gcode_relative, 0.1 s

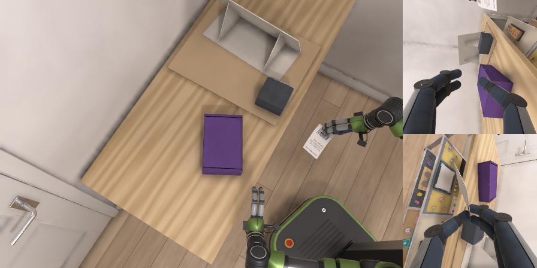R 439 -119 950, 53 63 -57, 37 44 82, 0, tips 0 -8 144, 12 6 146, -12 6 146. L 440 242 949, 71 -71 0, 0 0 -100, 30, tips 0 24 145, 12 -23 147, -12 -23 146. Base. Camera 407 517 2144, 26 -21 -94, -64 -77 0

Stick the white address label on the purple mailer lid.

T1 G91 G1 X0.4 Y0.4 Z-0.1
T2 G91 G1 X0.4 Y0.4 Z-0.3 A0.0 B0.0 C0.0 S30.0
M100 (base) -2.6 21.7 -2.4
